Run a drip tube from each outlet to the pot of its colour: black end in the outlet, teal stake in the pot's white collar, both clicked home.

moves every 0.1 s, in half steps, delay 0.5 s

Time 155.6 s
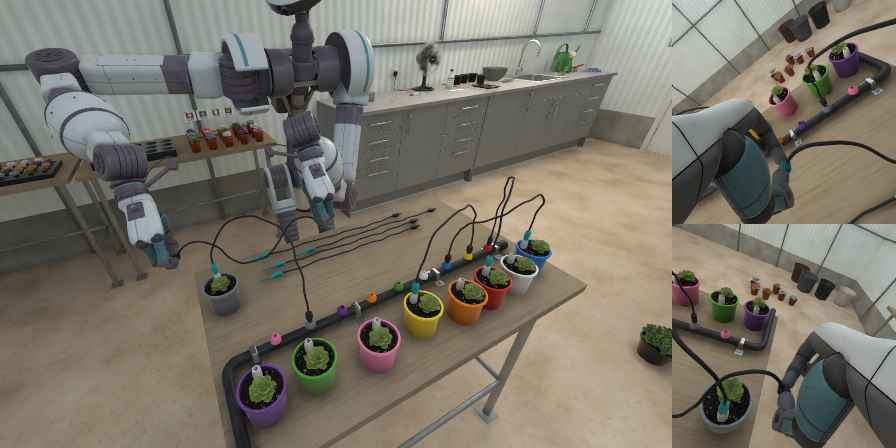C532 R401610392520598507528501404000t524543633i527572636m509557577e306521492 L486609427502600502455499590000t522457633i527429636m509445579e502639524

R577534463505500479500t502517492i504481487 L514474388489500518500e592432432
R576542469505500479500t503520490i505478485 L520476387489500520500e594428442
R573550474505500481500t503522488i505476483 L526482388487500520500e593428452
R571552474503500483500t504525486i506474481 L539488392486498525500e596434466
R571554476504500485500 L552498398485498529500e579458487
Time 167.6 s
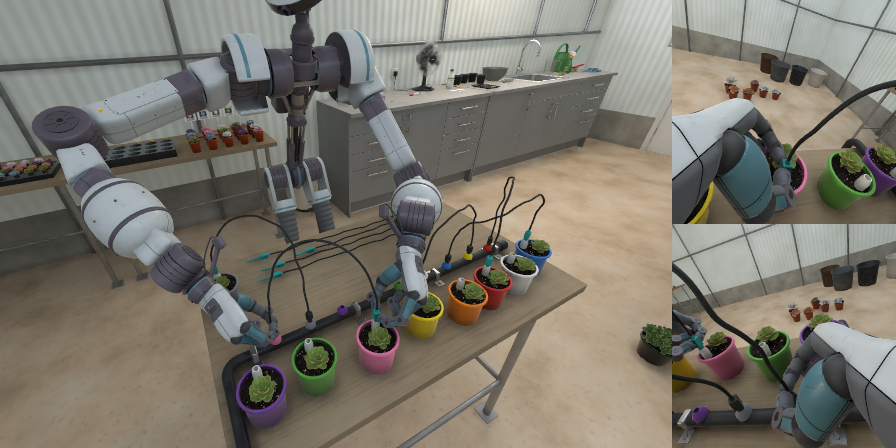C532 R460639365569569523529503404000t525544634i529563632m509555579e337550440 L518629362434569469456498590000t524457633i527429637m509445579e569620512

R500500500t499492500i498512502 Lt500502500
Rt500498499i500502500m500501503 Lt500505500i499496499m500500501
Ri500498500 Lt500508500i498490498m500501507
Rt500501500 Lt500506500m500500507
Lt500502500i499496499m500500507
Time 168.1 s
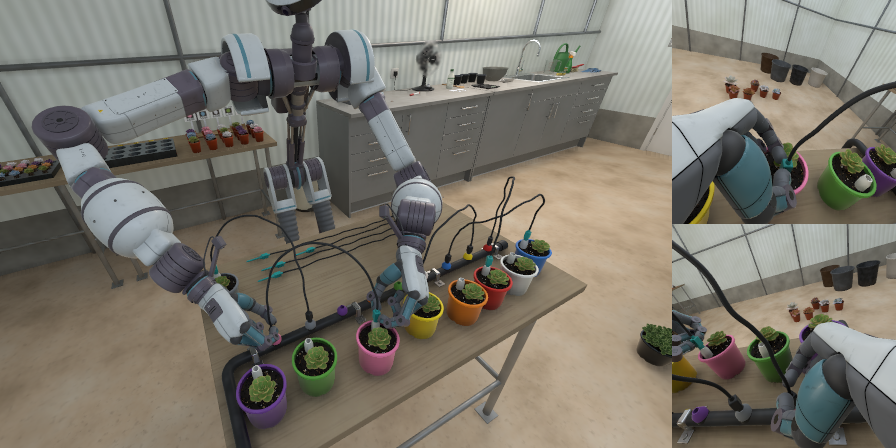C532 R460639365569569523529503404005t525539634i527577635m509554588e337550441 L518629362435569469455498590002t524458633i528427637m509445579e570620512

Lm500500507
R487488496498500502500t500499500 L509490505504498497500t500503501i500497500m500500506
R468464489497498507500t500503498i501496498m500500499 L524470512509498490500i500497500m500500504
R463436486494498511500t500499500i500499500m499500500 L531452515511496484500t500503500m500500502
R477424494494498515500t500502499i500497499 L520450513515496481500
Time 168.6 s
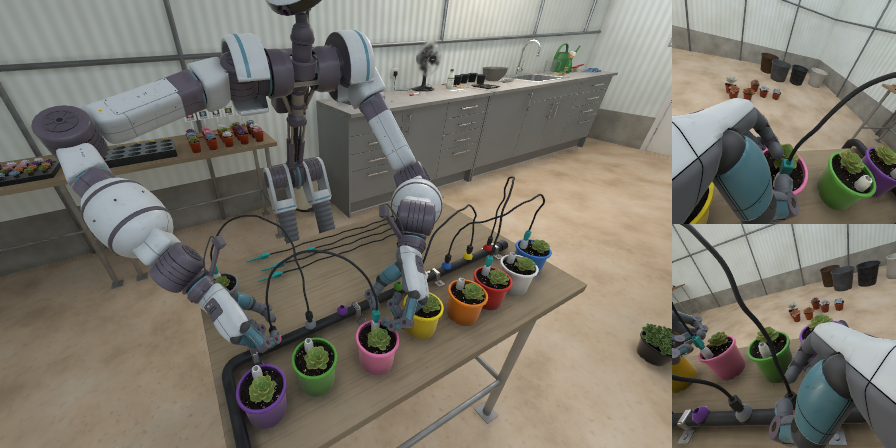C532 R460639365569569523529503404012t524535633i526582635m509554593e337550441 L518629362434569469455498589014t524465633i526417635m509445585e569620512

R490422500493498517500t501507498i501493498m500500497 L508454509515496481500
R493416497491496520500t500500501i500501501m501500500 L499444506515496481500
R498400498491496522500 L491420506515496483500e516448449
R500382500490496524500m500500502 L485394509514498486500
R502376502490496526500 L484382511510498488500
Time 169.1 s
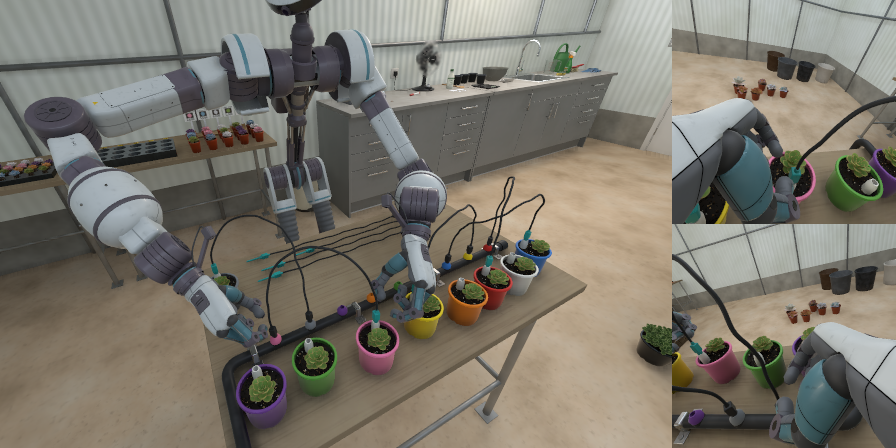C532 R455630363565573521529501404010t524536632i526580635m508554592e333545443 L523623365440575471453496588017t524468633i526415635m508446592e573617511

R505378503490496526500 L488390524510498488500
R509378505490496526500 L499400541510498488500
R519380505489496528500 L514414560512498486500e534452482
R534386508487494533500 L527434579514498486500e545460501
R553398515484494537500 L538450591513498484500e549468514
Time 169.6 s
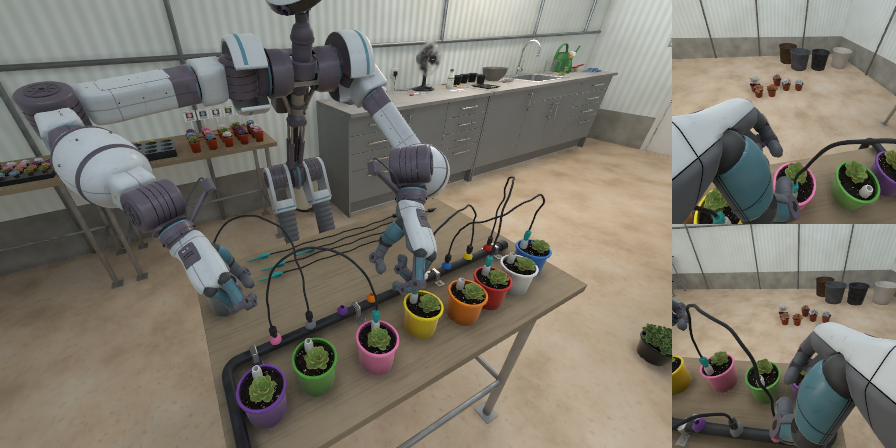C532 R453606362550585516531500405010t524536633i526580636m509554593e329536447 L522603367453585479449493586018t524468633i526415635m508446593e576606500

R570420521484494539500 L545466598514498486500e549478526
R587448524484494539500 L547478600514498486500e550482534
R599474524485494541500 L549486599514498486500e564472542
R610498528485494541500 L551492599514498486500e588442554
R619518531484494539500 L553496601514498486500e608412565
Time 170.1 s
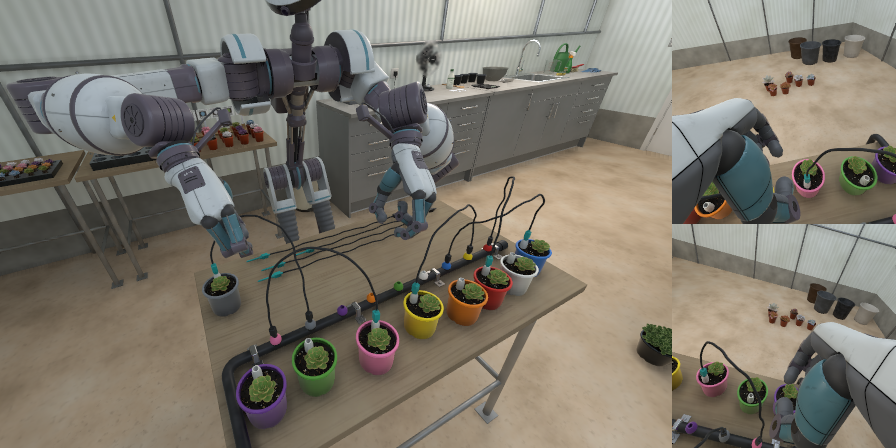C532 R456576363527596508534498406011t524536634i526580636m509554593e332531443 L525582381463592485446492584018t524468633i526415635m508446593e582595493

R622536536484494537500 L554500602514498487500e610396573
R617554543486494537500 L552506603514498487500e602392578
R600566552486494535500e645492445 L550512601516498485500e591390580
R575578562487496533500e627498460 L548516602516496485500e576388580
R542586570487496529500e599512475 L546524602516496485500e562404579
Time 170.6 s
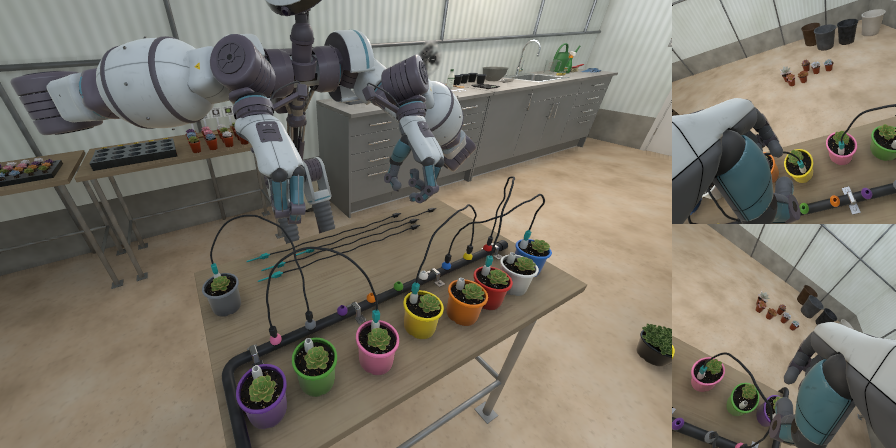C532 R477567368494600495538498408011t524536634i526580636m509554593e355527422 L537577406476597493443492581018t524468633i526415635m508446593e597587503

R511592577490496524500e566530485 L541530601516496485500e549420575
R485590580493496517500e535536492 L539540597517496483500e535446565
R464584575496498511500e508536499 L536544593517496483500e526448558
R449584571497500509500e488540504 L532556592519496481500e522454549
R439578569499500506500e477540506 L529562588519496481500e515460538
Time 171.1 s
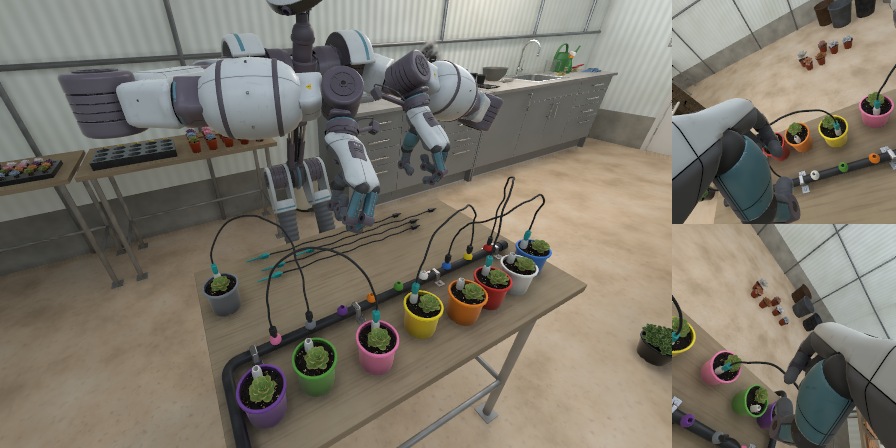C532 R501581379466592483542499409011t524536634i526580636m509554593e390525406 L551580432490599503439491579018t524468633i526415635m508446593e622561521

R432576568e467540510 L524570585519496481500e509474527
R428572567500500502500e460540513 L522576580519494479500e506470509
R425568563500500502500e456540516 L517580574519494479500e500462490
R424568564e454540518 L511586567519496479500e497460468
R421572562e452542518 L509592565519496479500e490464451
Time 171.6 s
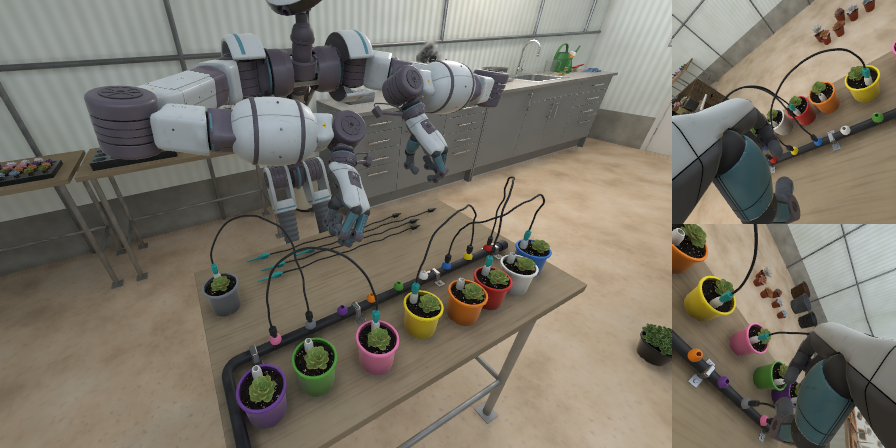C532 R494603398455586477544499410011t524536634i526580636m509554593e398534404 L561591456505599516434492575018t524468633i526415635m508446593e631546538

R423570562e453540520 L509594563519496479500e484482442
R425568561e453540524 L510594561519494479500e482518444
R424568564e456540526 L508596561519494479500e480548451
R425568563e450550531 L508596561518494477500e474546440
R427568561 L508592559518496477500e466524419
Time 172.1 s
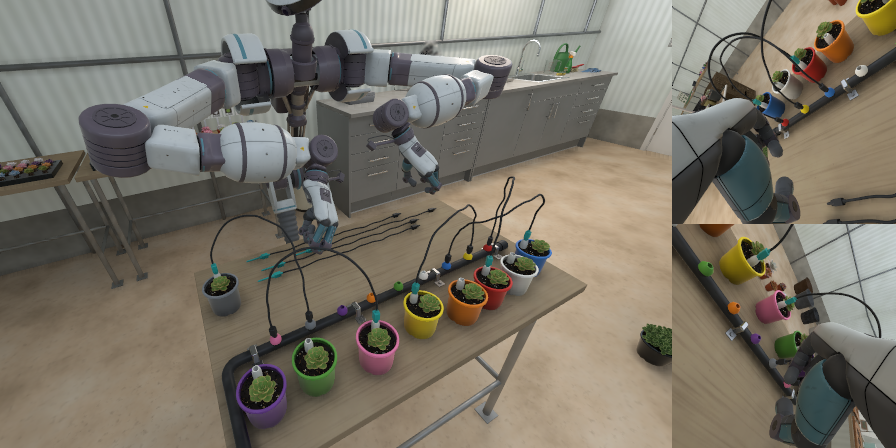C532 R476621415454586476544499410011t524536634i526580636m509554593e388544408 L567611476522593531430493571018t524468633i526415635m508446593e632537540

R436566553 L504584548519496479500e455508402
R453558536 L501568530517496481500e449504399
R475542520 L500548514513496484500e456506418
R489524508 L501526504e474506454
hold
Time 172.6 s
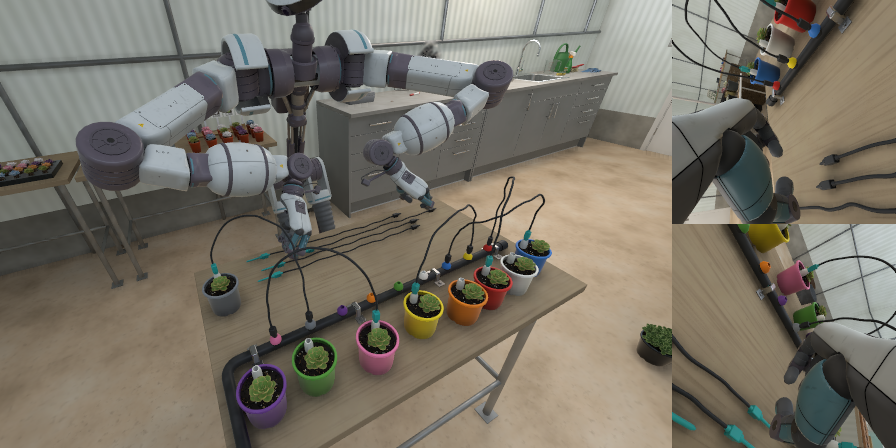C532 R457638431454586477544499410011t524536634i526580636m509554593e375554414 L571635493537581546425497566018t524468633i526415635m508446593e628541526

hold
hold
L498500500
hold
hold
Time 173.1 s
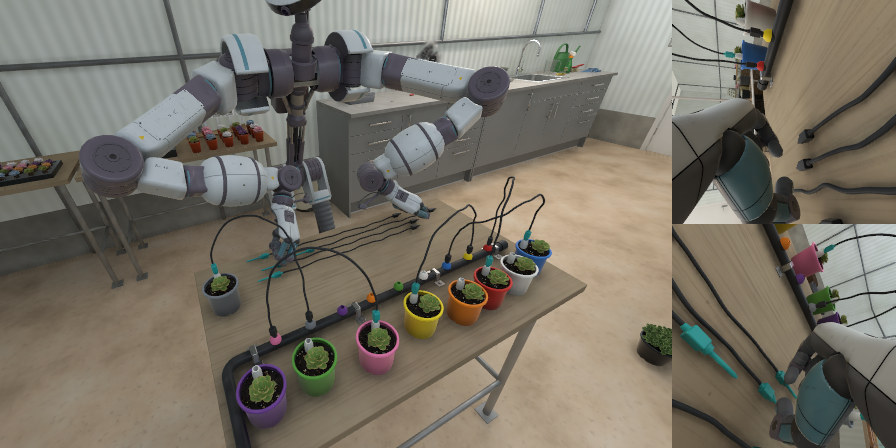C532 R448649438454586477544499410011t524536634i526580636m509554593e370562419 L572647499546570555424500564018t524468633i526415635m508446593e618544506

L498498500
hold
hold
hold
R504510501 L502514498
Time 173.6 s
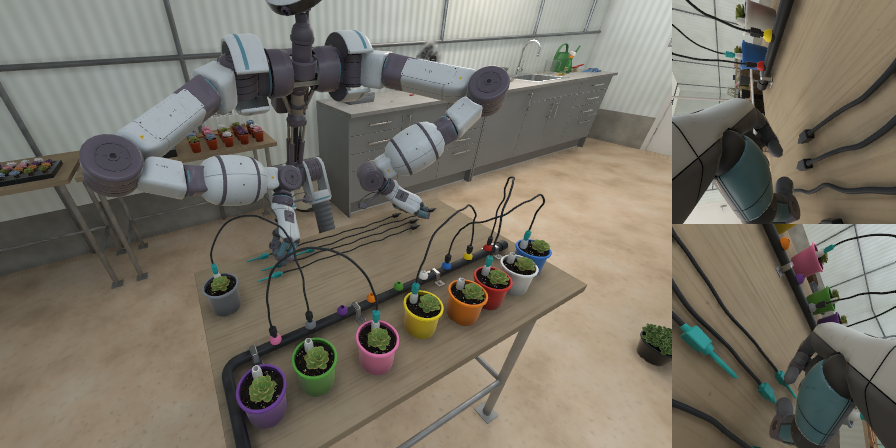C532 R449649438454586477544500410011t524536634i526580636m509554593e370561419 L572647499546570555423500564018t524468633i526415635m508446593e618543506

R509518505 L504528497
R507526505 L504534499500502500500
R504528501 L502530500
R500528500 L500528500e493514493
R498524500 L498524500e493512493
R498516500 L500514500e497506496
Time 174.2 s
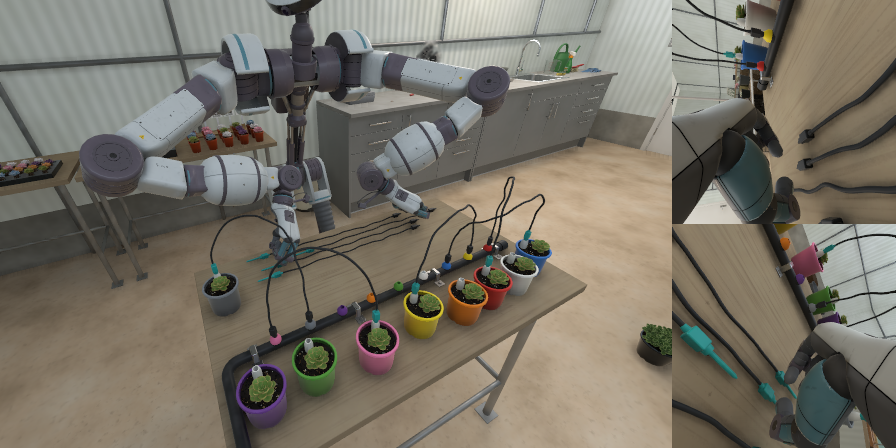C532 R449649438454586477544500410011t524536634i526580636m509554593e370562419 L571647499546570554423500564018t524468633i526415635m508446593e617544506

Le500502500
hold
hold
hold
hold
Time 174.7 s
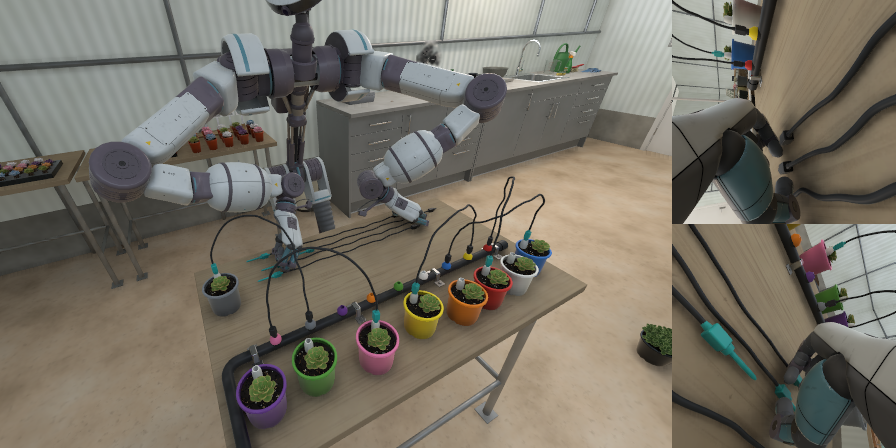C532 R450655439454586477544500410011t524536634i526580636m509554593e372566419 L572655499546570554424500565018t524468633i526415635m508446593e616548505

R500502500502500500500t500505500i500497500 L500502500500500502500t500497500i500503500
R500500500502500498500t500506500i501495500 L500500500498500502500t500495500i500505500
R500500500504500497500 L500500500498500502500
Ri501495500 L500502500498500502500i500505500
Ri500495500 Li501505500
Rt500502500i500495500 L500502502502500500500
Rt500498500i500499500 L500502502502500500500t500498500i501505500
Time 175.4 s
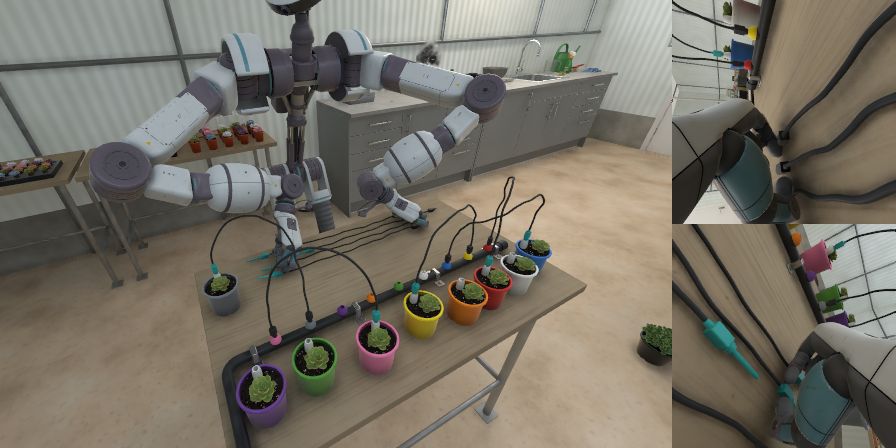C532 R450656439454586477544499410010t524537634i526580635m509554593e372566419 L572656499546571554424500565017t524468633i525415635m508446593e616549505

Rt501503498i501496498m500500499 Li500505500
Rt501508496i502492496m500499496 L500502502500500502500t500497500
Rt501511495i502490495 Li501505500
Rm500500496 Lt500497500i501505500
Rm500500496 Lt500497500i501505500
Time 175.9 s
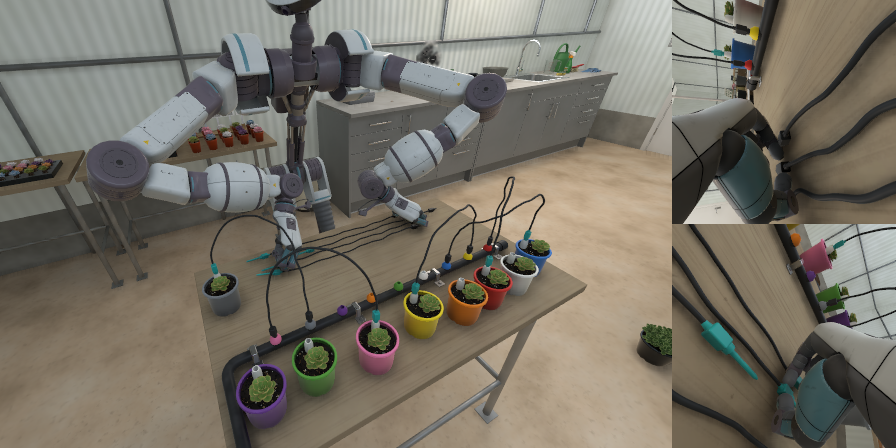C532 R450656439455587478544500410001t524542634i527574636m509554593e371565420 L572656499545572553424500565010t524463633i526420635m509446593e616548506

Rm500500496 Lt500500501i501505500
Rm500500496 Lt500499499i500502499
Rm500500496 Lt501495497i501506497m500500496
Lt501491495i502509495
Rm500500496 Lm500500496
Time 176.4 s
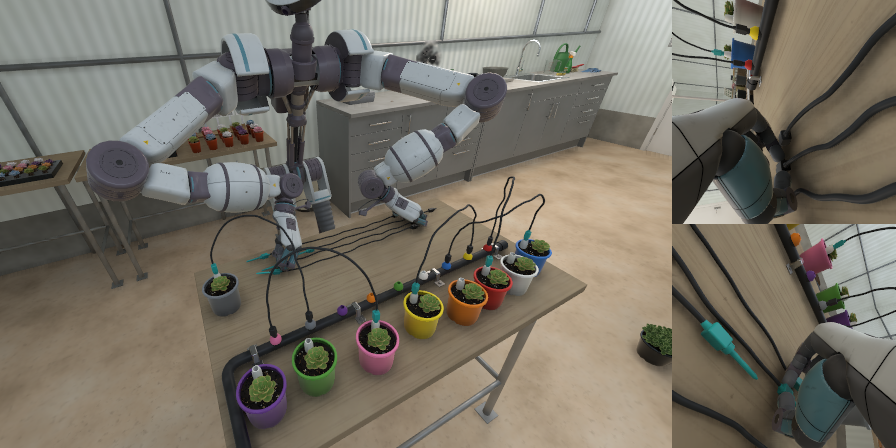C532 R450656439455587478544500410000t524543632i527572635m509554589e371565420 L572655499545572553424500565004t524460633i527425635m509446593e617548506

Lt501492498i502509496m500500496
Lm500500496
Rm500502499 Li501510496m500500496
Lm500500496
Lm500500496
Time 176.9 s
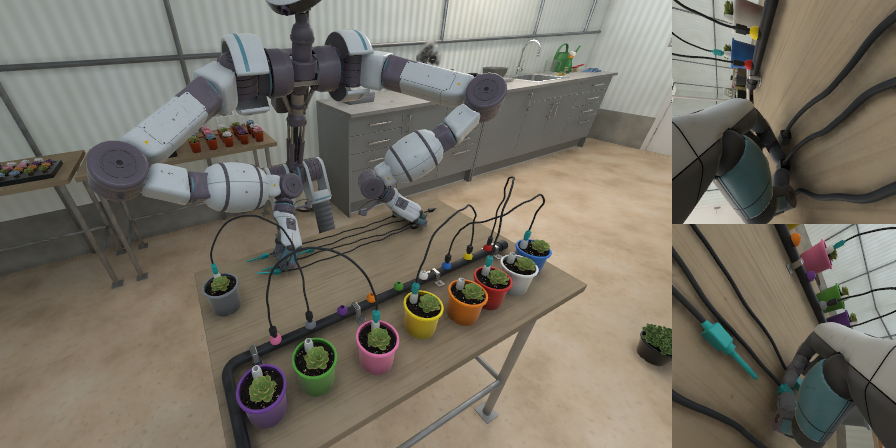C532 R450656439455587478544500410000t524543633i527572635m509554582e371565420 L572655499545572553424500565000t525457631i527427635m509446590e617548506

R500498500502500498500t501512495i502488495 L500500502500500500500t501490496i503513494m500500496
R502480498507498493500t502514494i503486493 L500488502498502502500t502482491i504520488m500499498
R505460493514494487500t502513494i503487493 L500476500495502507500t503476487i505525483m500499499
R520436476521490482500i502487493e430424516 L499466492490504514500t502478488i504524484m500499499
R538422461527488477500t502514494i501486493e426412521 L493468481485504519500t502480490i504522487m500499498
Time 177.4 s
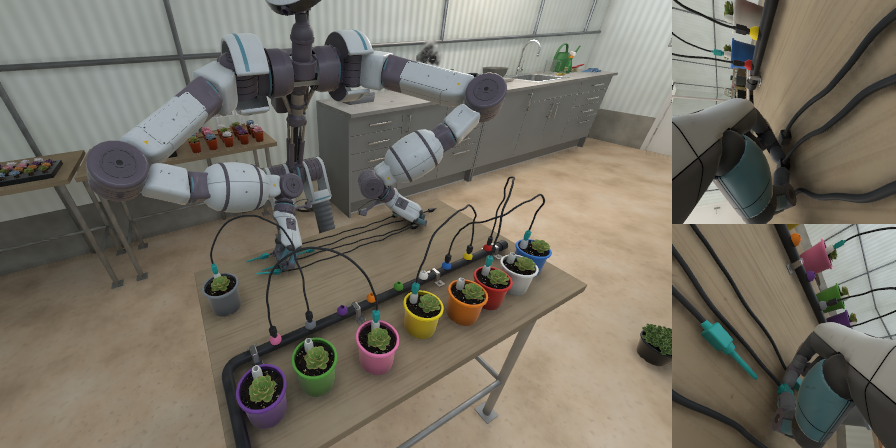C532 R450656439455587478544500410000t524543633i527572635m509556579e371565420 L572655499545572553424500565000t525456632i527427635m509445583e617548506

R552412449528488473500t502516492i501484491e431410524 L490470465483504521500t501484492i503518489m500499497
R557410444528488473500t503519490i503481489e438422527 L486472452483506521500t501488495i503515492m500499497
R559410441528488473500t504522488i504479487e449432525 L482470442483506521500t501489495i503514492m500500499
R559410441526488475500t505524486i505477484e461440521 L479470439481506521500e514464524
R559410443526488475500t506526484i506474482e472450515 L477470437482504523500t502486494i503516490m500501502e512468524
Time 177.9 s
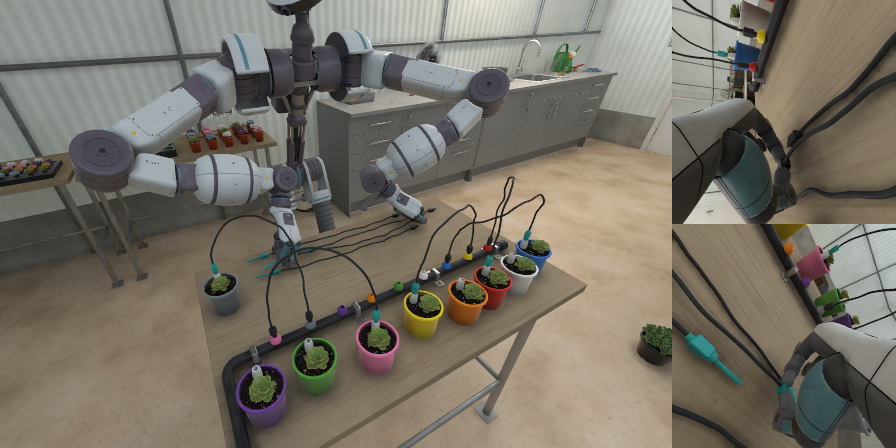C532 R452649437463591484547504412000t524544633i529572635m509556579e362557422 L571652498542576549425499566000t525456632i528428636m509444580e619544510

R561408443526488475500t505526484e482456511 L479468435482504523500t502483492i503518488e512468524
R559412443526488475500e491464506 L477472437484506523500t502481490i502521486e516490532
R559412439526488475500e498468500 L475472435481506521500t502478488i500522485e519512543
R556412436524488476500e505472495 L471472438481506521500t503476487i503525483e517516540
R556410434524490476500e512476490 L471472438481504521500t505475485i505526481e511504527
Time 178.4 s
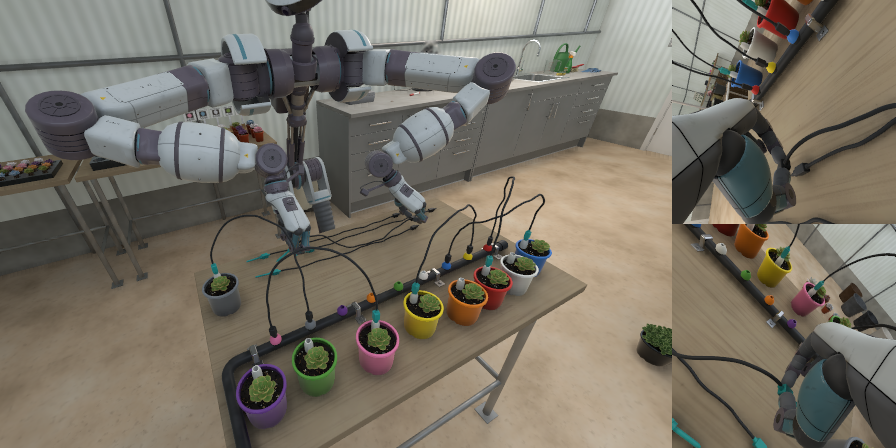C532 R466628425484599503558512420000t523544633i528572636m509556579e349539427 L567645485529589536429495570000t525456633i527428636m509444577e624535517

R549412431524490476500t505525485i505476483m500500499e518480487 L467474439482506523500e507496517
R545416428523490478500i505475483 L463476439482506523500e504498512
R538418423521490480500t505526484i505474482 L462476442482506523500e501502508
R533416419519492481500 L460474442481504521500e503504506
R523422417517494483500t504523487i504477485 L462480444482504523500e501508504
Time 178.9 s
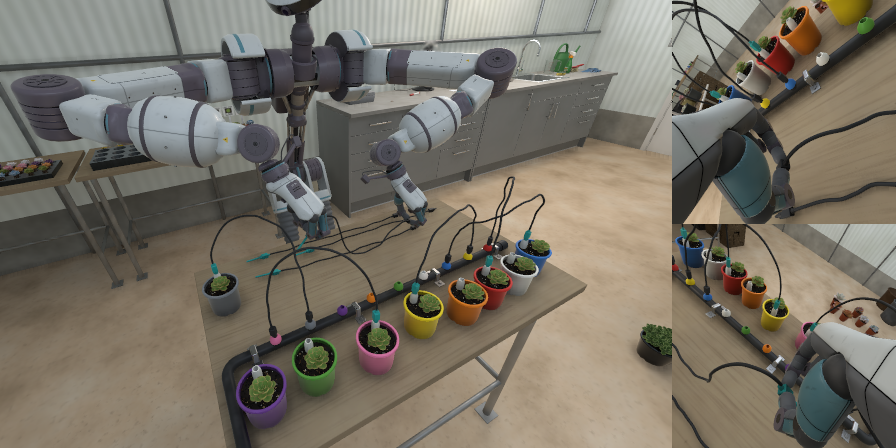C532 R481605411502597523569515430000t523544633i527572636m509556579e348529427 L559637469513597521433493574000t523456633i527428636m509444578e628533524

R509424411516494485500t504521488i504479486 L464482441482506523500e501510504
R494432406512494490500t504524486i504477484 L468486441482506523500e501512506
R481438402507496493500t505526484i505474482 L473490438481506521500e501516508
R469452400503498495500 L481496436481504521500e501520508
R459470399503500495500 L485500436482504523500e502524510
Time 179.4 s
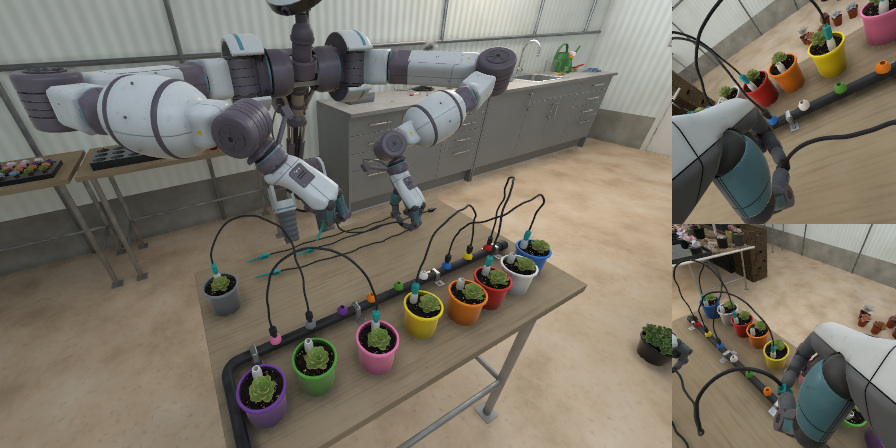C532 R492584393516589542578514439000t523544633i528572636m509556578e355525423 L549631453495600506439492578000t523456633i527428636m509444578e628532526

R455506400509496492500 L491506433482504523500e501530508
R460536407514494487500 L496506428480506524500e502530510
R470582432519492483500 L500516429482506523500e501536508
R483606458523490480500 L506516426482504523500e499538506
R491622483523488480500 L506518430482504523500e497542505
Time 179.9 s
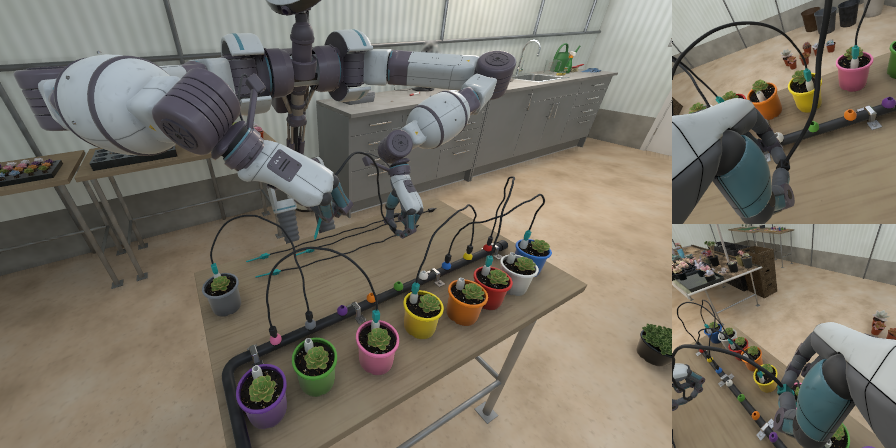C532 R490566369522584550582512444000t523544633i528572636m509556578e362524418 L541627437476597493444493583000t523456633i527428636m509444578e628535526

R499622496523490480500 L507516432479504522500e495546505
R502624502521490480500 L506520440481504521500e493552505
R502620502521490480500e556604497 L505524448481504521500e493556509
R502608502518492485500e557608503 L505528467483504521500
R500592502514494489500e552598507 L504534485487504516500
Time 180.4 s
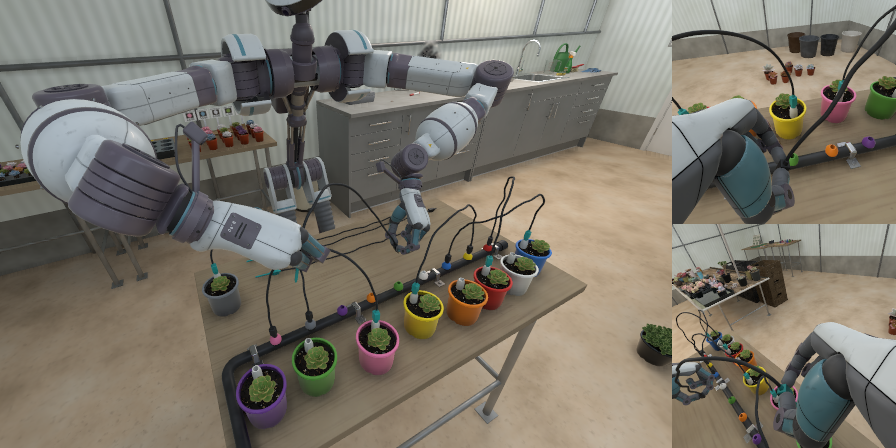C532 R481578351528573562586509450000t523544633i528572636m509556578e370535414 L538628419457588481450494586000t523456633i527428636m509444578e628542527

R500560502507496493500e540566509 L502530498490502512500t506475486
R499544504 L501528504t506477487i505525481
R500524502t505525485i505476483
Rt504521488i504479486m500501499 L500508502t506480489i505522484m500500499
Rt503517491i503482489m500501498 Lt505484492i503519487m500499498
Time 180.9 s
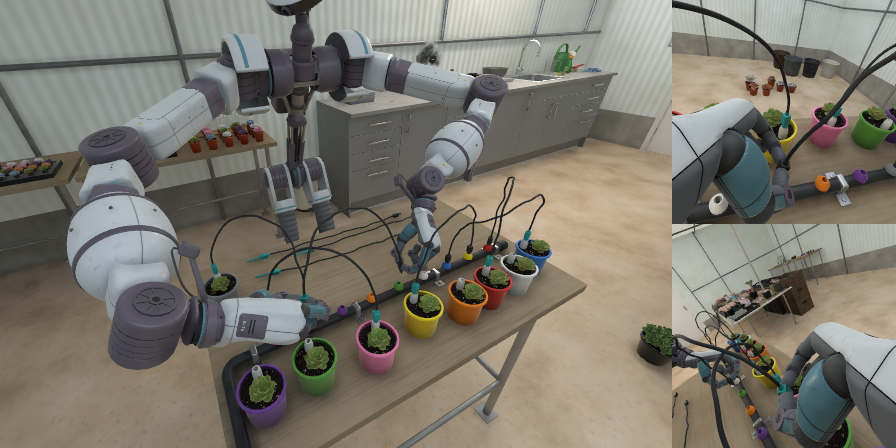C532 R481607351533555577591502459000t523544633i528572636m509556578e383558412 L539632404441576471454499589000t523456633i527428636m509444578e627553528

R500500500t503513493i503486491 Lt504487495i502516490
Rt503512494i502487492 Lt504489495i503514491
Rm500499501 Lt503489495m500500501
hold
R500498502
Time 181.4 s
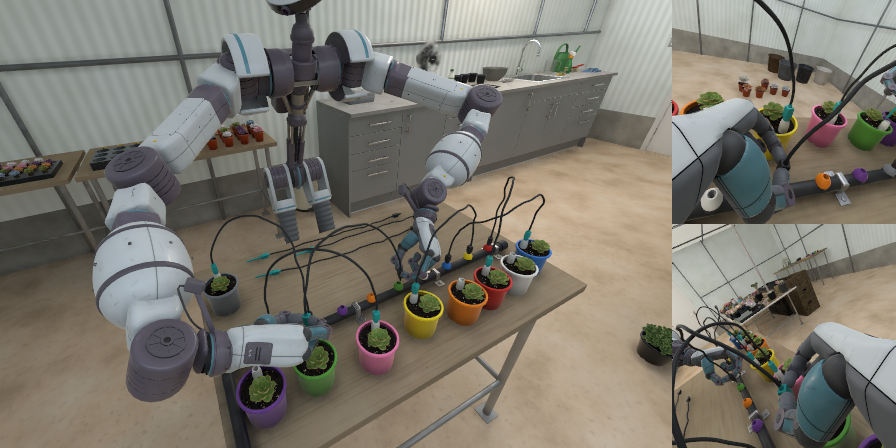C532 R481617351533552579592501461000t523544633i527572636m509556578e389568413 L539637404437571468455500589000t524456633i527428636m509444578e626560531

hold
hold
hold
R500500500503500504500 L502500502499500504500
R496498499506500509500 L502504502498500511500
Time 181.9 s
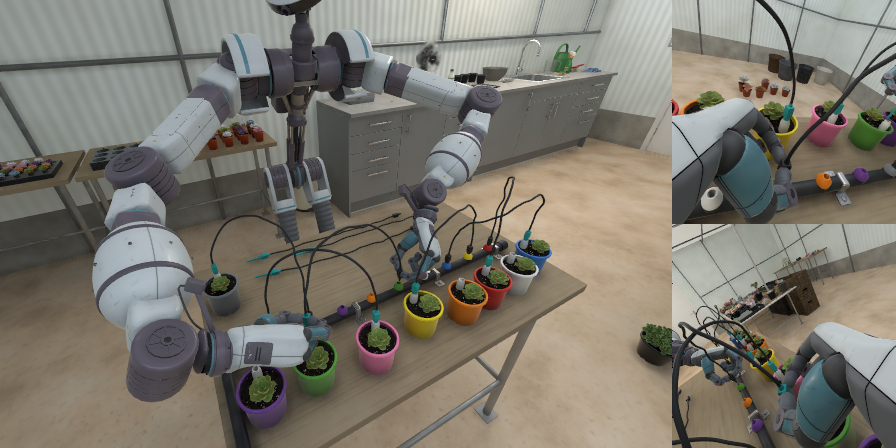C532 R481617351533552579592501461000t523544633i527572636m509556577e389568413 L539637404437571468455500589000t526457633i528429636m509443577e626561531

R496500499504500510500 L503508504496500511500
R498504498 L500510502497500507500
R500510500500500502500 L500508502
R500510500
R500512500 L500504500
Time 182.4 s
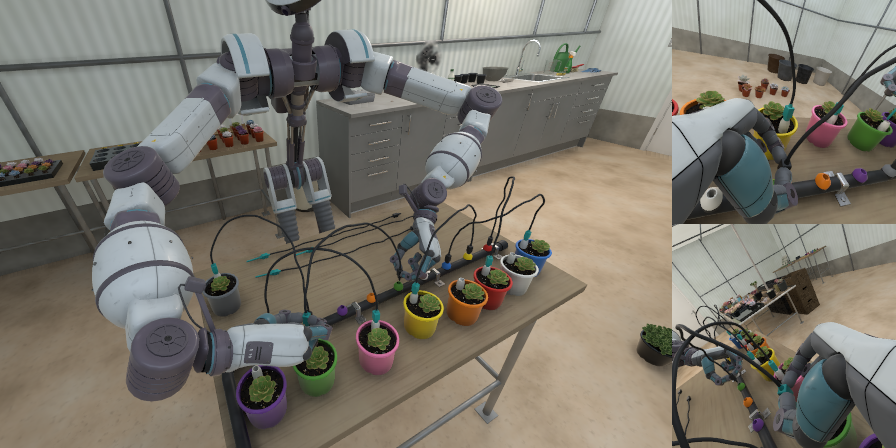C532 R481617351532552579592503461000t523544633i527572636m509556577e388567413 L539637404436570468455500589000t526457633i528429636m509443578e626561531

R500512500
R500512500 L500504500
R500510500 L500504500
R500512500 L500508500
R500512500 L500506500
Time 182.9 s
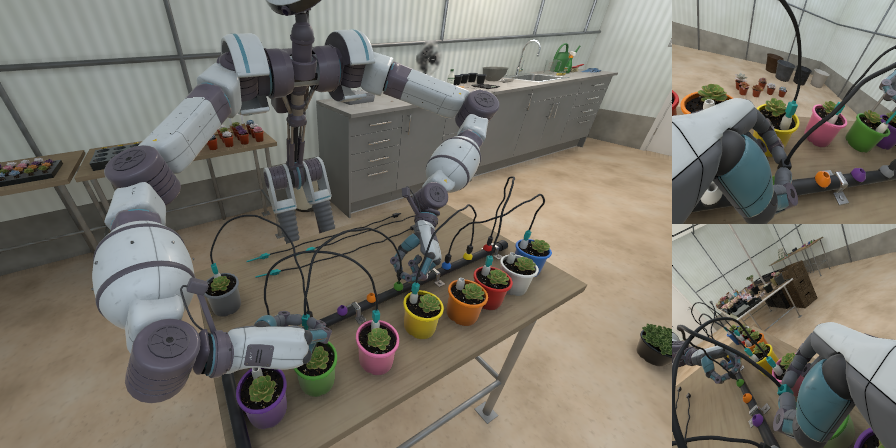C532 R480618351531552580592507461000t523544633i527572636m509556577e389567413 L539639404433567467455499589000t526457633i528429636m509443578e625565534

R500512500 L500506500
R500512500 L500508500t501487495i502515491m500501501
Lt501485493i502517489
Rt503514494i503486492m500500501 Lt501482492i501519487
Rt503517492i504484490 L498506498t502479490i501521485
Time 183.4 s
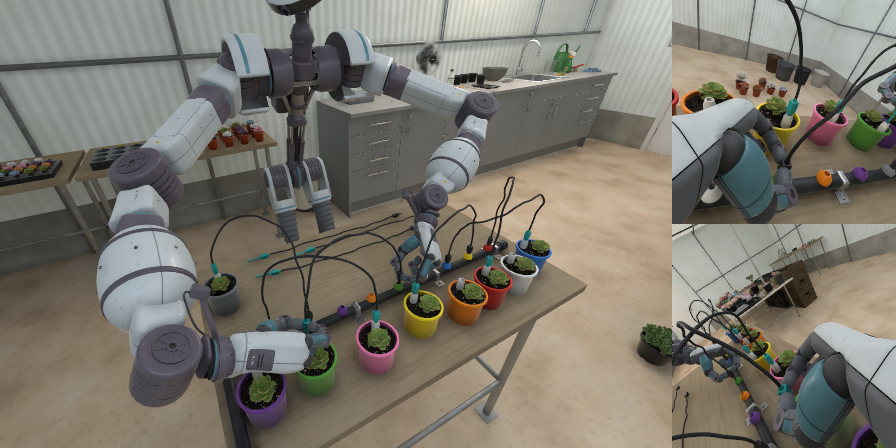C532 R480621351531552580592506461000t523544633i527572636m509556577e391568413 L539640404433567467455499589001t526457633i528429636m509443578e625566534

Rt503519490i504481488 Lt503477488i503524483
R500502500t503522488i504479486 L500508502t504474486i505526481
Rt504524486i504477484
Rt504526484i505475482
hold
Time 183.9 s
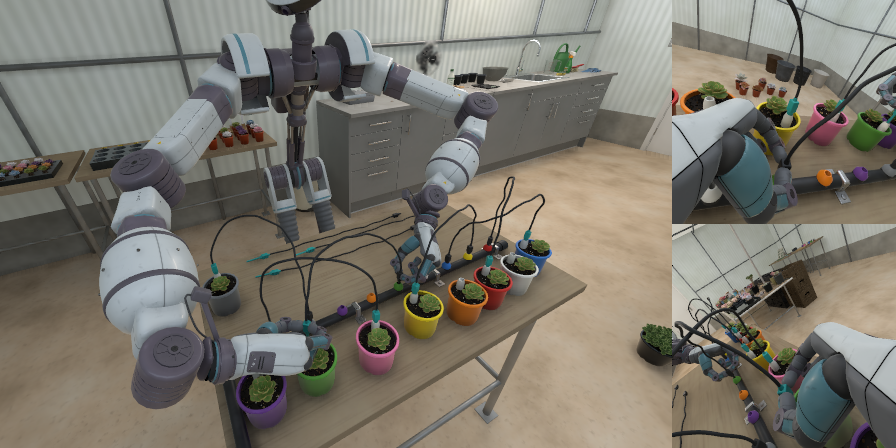C532 R480622351531552580592506461000t523543633i527572636m509556578e391569413 L539640404433567467455499589000t526457633i529429636m509444578e625566534

R500504498
R500510498 L498510502
R502518498
R502524500 L498514502
R502524500 L498516500
R500524500 L498518502
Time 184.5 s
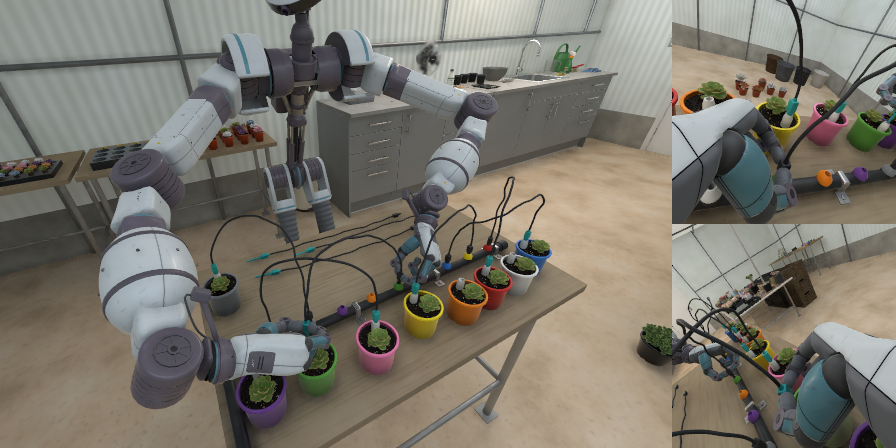C532 R480622351531552580592507461000t523544633i527572636m509556578e391569413 L539640404433567467455500589000t526457633i527429636m509444578e625566534

R500532500 L498516502
R500538500 L498518500
R502538502 L498520500
R502532502 L498522500t502474484i505525483
R502530502
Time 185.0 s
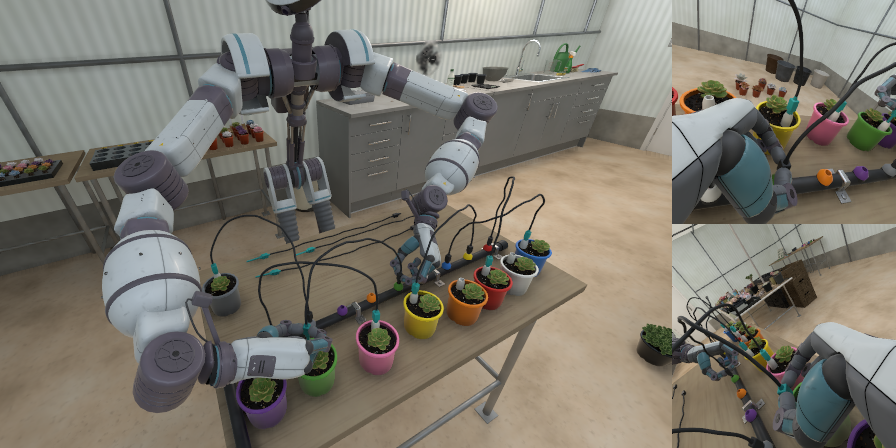C532 R480624351531552580592506461000t524544633i528572636m509556578e393570413 L539641404433566467455500589000t526457633i527428636m509444578e624567534

R500530502 L496522501
R500526502e504502499 L498520500
R500520502e500500498 L498514500
R500514500 L498508500
hold
